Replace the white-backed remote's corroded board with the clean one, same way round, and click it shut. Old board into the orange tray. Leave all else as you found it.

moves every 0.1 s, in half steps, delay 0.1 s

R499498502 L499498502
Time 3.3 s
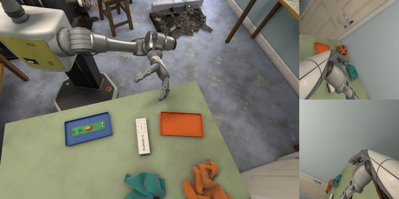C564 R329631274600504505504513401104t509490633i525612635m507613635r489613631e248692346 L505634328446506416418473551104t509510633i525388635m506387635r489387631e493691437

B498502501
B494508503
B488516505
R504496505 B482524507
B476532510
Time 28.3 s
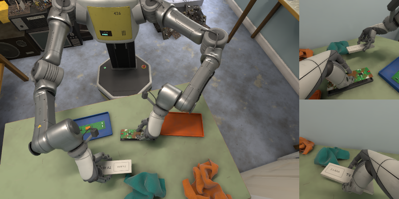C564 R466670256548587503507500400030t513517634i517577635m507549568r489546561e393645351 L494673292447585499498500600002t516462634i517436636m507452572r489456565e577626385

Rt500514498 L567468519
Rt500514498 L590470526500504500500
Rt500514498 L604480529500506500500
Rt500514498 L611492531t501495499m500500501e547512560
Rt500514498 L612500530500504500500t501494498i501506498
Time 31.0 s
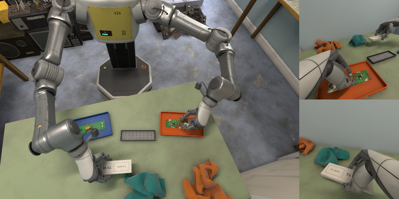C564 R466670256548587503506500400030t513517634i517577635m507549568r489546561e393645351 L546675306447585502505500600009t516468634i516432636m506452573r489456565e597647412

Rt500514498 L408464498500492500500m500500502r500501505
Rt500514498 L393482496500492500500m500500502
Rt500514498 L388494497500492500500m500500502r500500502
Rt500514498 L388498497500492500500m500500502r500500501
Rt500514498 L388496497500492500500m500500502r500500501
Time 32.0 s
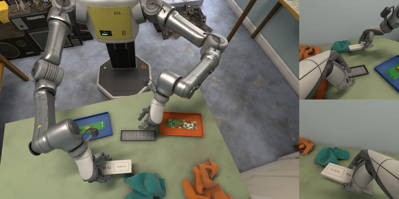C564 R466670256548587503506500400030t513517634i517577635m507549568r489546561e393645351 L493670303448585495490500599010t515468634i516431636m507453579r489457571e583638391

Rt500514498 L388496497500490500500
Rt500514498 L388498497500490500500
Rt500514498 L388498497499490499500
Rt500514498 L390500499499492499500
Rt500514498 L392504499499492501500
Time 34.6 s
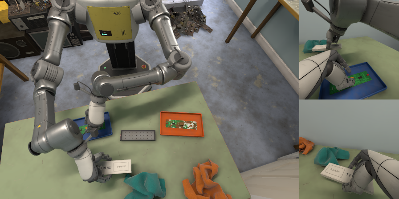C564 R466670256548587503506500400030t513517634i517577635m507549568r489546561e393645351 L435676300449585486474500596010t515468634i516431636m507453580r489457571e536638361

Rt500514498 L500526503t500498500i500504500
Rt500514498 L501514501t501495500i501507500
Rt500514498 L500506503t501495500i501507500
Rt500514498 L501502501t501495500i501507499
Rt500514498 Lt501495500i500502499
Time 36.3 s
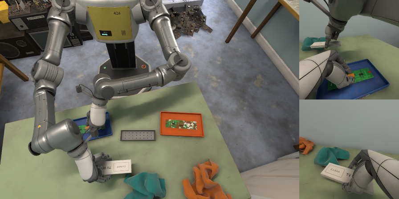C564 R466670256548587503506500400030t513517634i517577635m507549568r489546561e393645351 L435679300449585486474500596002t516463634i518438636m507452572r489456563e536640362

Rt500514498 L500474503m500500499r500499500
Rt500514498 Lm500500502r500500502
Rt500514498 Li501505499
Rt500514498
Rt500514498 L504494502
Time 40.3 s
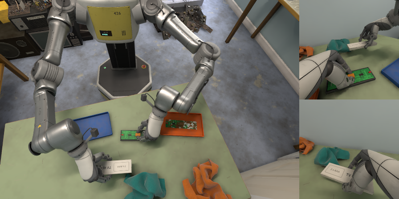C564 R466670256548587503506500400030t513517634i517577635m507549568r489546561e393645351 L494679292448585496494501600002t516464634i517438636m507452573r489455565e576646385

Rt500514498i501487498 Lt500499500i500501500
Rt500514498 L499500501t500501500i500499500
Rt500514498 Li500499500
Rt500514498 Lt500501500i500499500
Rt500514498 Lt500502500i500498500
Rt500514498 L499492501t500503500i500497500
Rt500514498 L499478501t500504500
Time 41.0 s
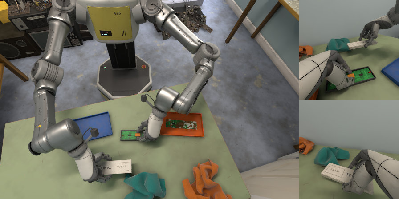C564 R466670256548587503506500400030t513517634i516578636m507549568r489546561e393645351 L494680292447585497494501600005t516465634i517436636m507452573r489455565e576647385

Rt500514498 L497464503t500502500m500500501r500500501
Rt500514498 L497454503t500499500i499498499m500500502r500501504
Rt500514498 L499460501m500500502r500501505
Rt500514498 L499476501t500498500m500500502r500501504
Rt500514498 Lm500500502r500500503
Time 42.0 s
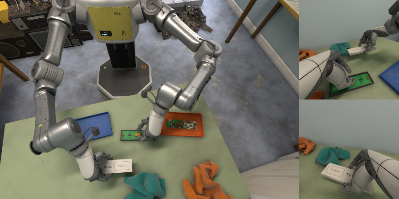C564 R467671258548588503506500400030t513517634i516578636m507549568r489546561e393646351 L495671292448585497494501600006t516465634i517434635m507453579r489456571e576642384

R556494581506504497500t499514498e494524503 L549464503500504503500t500497500i500504500
R563498591507504499500t499514498e503524503 L549468503500504503500t500497500i500504500
R565498593507504499500t499514498 L545476502t500497500i500504500
R562500587507504499500t499514498 L537480501501504501500t501497500i501505500
R555502577t499514498 L530486503t501497500i501505500
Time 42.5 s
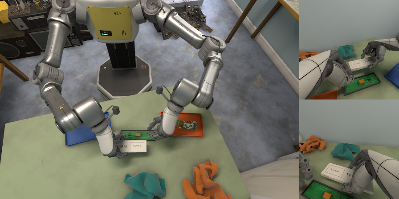C564 R482670279550587505502504400030t513517634i516578636m507549568r489546561e390652352 L508663292446584499498500600000t517460634i517440636m507453580r489456571e581640389

R546508564504502499500t499514498 L521494502500502500500t500497501
R531522548t499514498 Lt500497501
R517530530t499514498 Lt501496500i500502500
R508530514t499514498 Lt501495498i501506498r500500499
R503522506t499514498 L497496503t501491497i502511497m500500497r500500497
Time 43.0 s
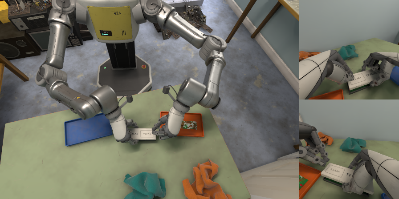C564 R492675291550586506500507400030t513517634i516578636m507549568r489546561e391655353 L511662292446584500499500600000t517457635i518443636m507453580r489456571e582641390

R499510501500498500500t499514498i502486497 Lt500495499i500504499r500500497
Rt499514498 Lt501496499i499500500
Rt499514498 Lt501494498i500504498m500500499r500500499
Rt499514498i501487497 Lt501495498i501504499
Rt499514498 Lt501494498i501505498m500500499r500500499
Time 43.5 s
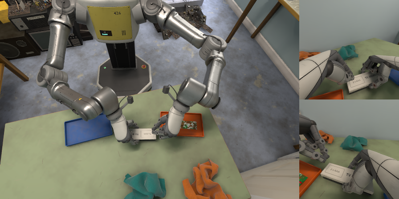C564 R492678291550586506501507400030t513517634i517577636m507549568r489546561e392657353 L511662292446584500499500600000t517456635i518444636m507453577r489456568e582640390

Rt499514498 Lm500500498r500499498
R496496501t499514498 Lt501495498
Rt499514498 Lm500500498
Rt499514498 Li501505499
Rt499514498 Lt501496499
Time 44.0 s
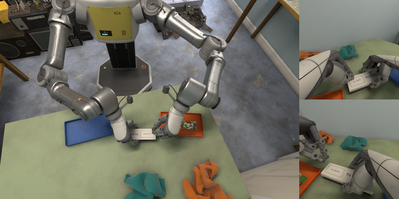C564 R492678291550586506501507400030t513517634i516577636m507549568r489546561e391657353 L511662292446584500499500600000t517456634i518444636m507453574r489455566e582640390

Rt499514498 Lr500500499
Rt499514498 L496500501
R500498503501500501500t499514498 L484508501499500499500
R501500501t499514498 L469516499499500496500t501495498i501503498
R500502500t499514498 L459522500500500494500
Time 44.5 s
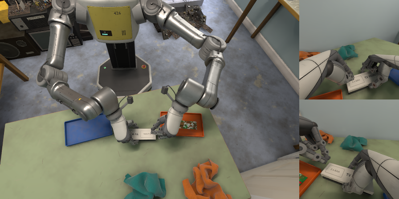C564 R492678291549587507501507400030t513517634i516577636m507549568r489546561e392657353 L510663292446584499499500600000t517457635i518444636m507453574r489455565e582641390

R497504500t499514498 L455526498502500493500
R497504500t499514498 L459526500499500493500t501497499i500499500m500500501r500501502
R499504499t499514498 L465524500499502493500m500500502r500501503
R499502501493500498500t499514498e503516503 L474524502m500500503
R498502504489500500500t499514498 L479522501500500497500
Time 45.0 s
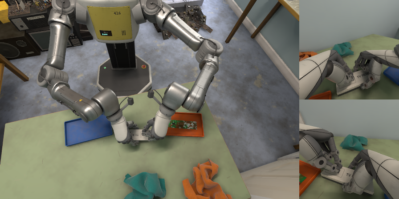C564 R492679291549587507501507400030t513517634i516577636m507549568r489546561e392657353 L500670291451587500500500600000t517459635i519446635m507453575r489456567e578641385

R497504506489502500500t499514498 L483520502500500497500r500500501
R497506506492502500500t499514498 L487516504499500496500
R498504504494500500500t498514498 L494518503
Rt498514498 L496518501
Rt498514498 L499520501t501495498i500499500
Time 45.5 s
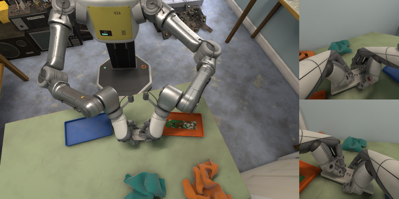C564 R492680291550587499501499400030t513517634i517578636m507549568r489546561e390660354 L497675292453588500500501600000t517459634i519446635m507453577r489456569e576643384

Rt498513498 L497526500t501493497i500503498r500500499
Rt498513498 L499532499t502490496i501506497m500500497r500499497
Rt498513498 L499534499t503488495i502509496r500500497
Rt498512498 L499534499i502508496m500500497r500500497
Rt498512498 Lt502489496i501507496m500500497r500499497
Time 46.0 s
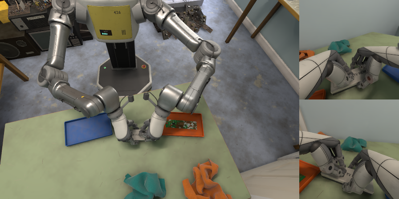C564 R492680291550587499501499400029t513518634i517578636m507549568r489546561e390660354 L497676292452588500500501600000t517458633i520447635m507453574r489456566e576644384

Rt498512498 Li500506496m500500497r500499497
Rt498512498 Lm500500497r500499497
Rt498512498 L499530496t502490496i501506496m500500497r500499497
Rt498512498 L499520496i501506497m500499497
Rt498512498 L499510496t502491497
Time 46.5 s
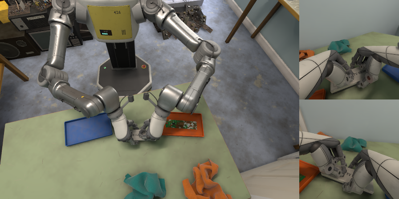C564 R492680291550587499500499400029t513519634i516579636m507549568r489546561e391660354 L497676292452588500500500600000t518456631i521445634m507453570r489454561e576644384

R499498501t498512498 L499494499t501494497m500499499r500499500
R499496501t498512498 L503480500500500500500t501493498
R500494503t498512498 L517464501498500504500t499505503i497494502m500500502r500501502
R498490504t498513498i502486497 L535452503500500508500t494532506i496468505m500501507r500501506
R498488504t498513498 L551450505500500511500t492549502i497447500m500502509r500504508
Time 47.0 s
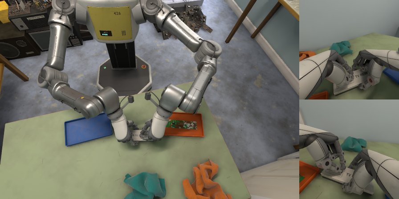C564 R492680291550587500500499400030t513518634i516578636m507549568r489546561e390660354 L500672291451587500500500600000t517458633i520441636m507452569r489454562e576642384

R498488504t498513498 L549452503500500511500t492547497i497452496m500500507r500503508
Rt498513498 L532468503500500508500m499500506r500501505
R499494501t498513498
Rt498513498 Lm500500502
Rt498513498 Li500501500
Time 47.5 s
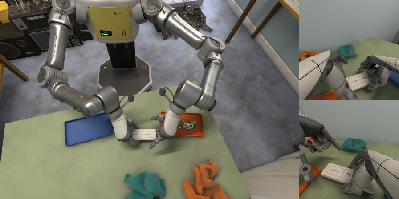C564 R492678291550587500501499400030t513518634i517578636m507549568r489546561e390659354 L508664291445584500500500600075t509511632i516387634m506453580r489457571e581642389

Rt498513498 Lt500500501i500501500
R497500503t498513498 L503494503
R497504503t498513498 L515484502t500498501
R497508503t498513498 L531472501
R499506501t498513498 L542462502499500501500
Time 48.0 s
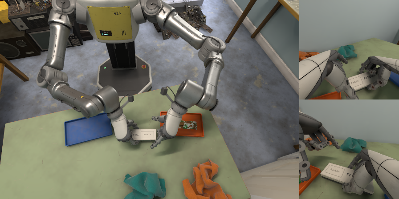C564 R492679291550587500501499400030t513518634i517578636m507549568r489546561e390659354 L510662291445584500500500600074t509511633i517388634m507453580r489457571e581641389

R499504501t499509499i501491499 L548458502500500503500
R499502501t500502500i500498500 L551456502
Rt500499500i500501500 L551454502500500503500
L545458502
Rt500499500i500501500 L541464503
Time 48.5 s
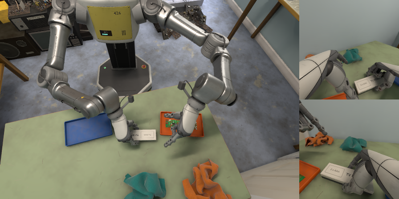C564 R492680291550587500501499400032t513516634i517579636m507549568r489546561e390660354 L523652291443582500500500600073t509510633i517388634m507453580r489457571e584638392

Rt500499500 L537466501
R497492503t499496500i500504500 L530470503500500500500
R494466503t499493500i500509500m500499504r500498504 L525476501
R489438502500500497500t499492500i500512500m500498508r500497507 L518480502
R474418502500500494500t498491500i499512500m500498508r500497507 L511486503
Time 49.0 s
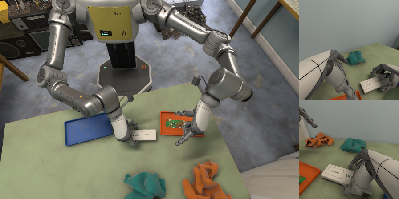C564 R492676291550587500501499400040t512511634i517586636m507548570r489545563e390658354 L532645291443582500500500600073t509510633i517388634m507453580r489457571e585635394

R455410501502500493500t498490500i499511500m500500506r500499506e472470496 L501494504499500501500
R439410502502500493500t498490500i499511500m500500504
R432418500500500494500t498490500i500511500m500500503r500500502
R435428500500500494500t498490499i500510499m500500502r500500501
R442434502500498494500i500508498r500500501
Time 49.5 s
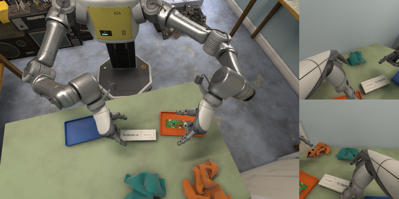C564 R479655291554584500500500400066t509495634i516606636m507547579r489543570e381650353 L533644291442582500500500600073t509510633i517388634m507453580r489457571e586635394

R449444501500498494500
R460456501
R477476502
R491490503
hold
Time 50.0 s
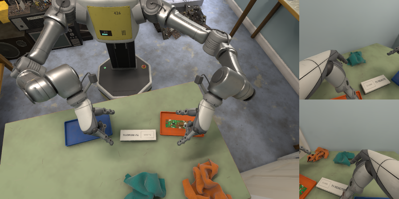C564 R469644291557582500501500400072t509490633i516609635m507547580r489543571e373644354 L533644291442582500500500600073t509510633i517388634m507453580r489457571e586635394

hold
hold
hold
hold
hold
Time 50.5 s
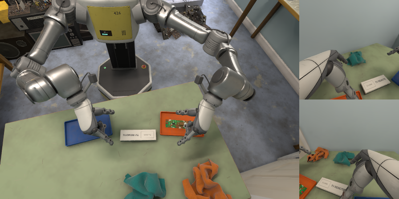C564 R469644291557582500501500400072t509490633i516609635m507547580r489543571e373644354 L533644291443582500500500600073t509510633i517388634m507453580r489457571e586635394

hold
hold
hold
hold
hold
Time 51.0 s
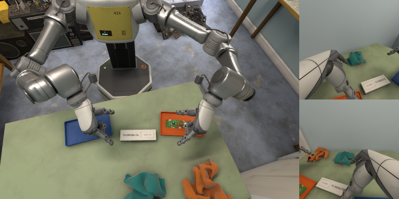C564 R469644291557582500501500400072t509490633i516609635m507547580r489543571e373644354 L533644291443582500500500600073t509510633i517388634m507453580r489457571e586635394

done
